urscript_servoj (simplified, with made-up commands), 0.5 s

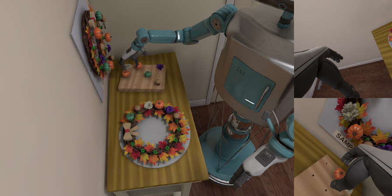R joints -5 43 31 96 37 -71 11, 384 -598 159, 0 2 -100, 87 -49 -1, 62, tips 15 9 124, 21 85 126, 4 85 125. L joints 120 67 -109 134 66 -73 72, 421 250 357, 0 0 -100, -100 0 0, 96, tips 15 12 123, 21 -106 124, 4 -106 125. Torso joints 405. Base. Camera 743 291 1046, -27 -55 -79, -83 55 -10
right: servoj([-0.0865, 0.7436, 0.5490, 1.6748, 0.6445, -1.2455, 0.1885])
right: rq_move(91)
right: set_thumb([0.015, 0.009, 0.124])
right: set_index([0.021, 0.085, 0.126])
right: set_middle([0.004, 0.085, 0.125])
left: servoj([2.0904, 1.1631, -1.8945, 2.3402, 1.1586, -1.2768, 1.2514])
left: rq_move(0)
left: set_thumb([0.015, 0.012, 0.123])
left: set_index([0.021, -0.106, 0.124])
left: set_middle([0.004, -0.106, 0.125])
set_torso([0.405])
set_base([0.000, 0.000, 0.0000])

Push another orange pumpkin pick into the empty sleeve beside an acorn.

right: servoj([0.1005, 0.7679, 0.4446, 1.2864, 0.5799, -1.0557, 0.1432])
right: set_thumb([0.015, 0.008, 0.124])
right: set_index([0.021, 0.086, 0.126])
set_base([0.000, 0.000, 0.0001])
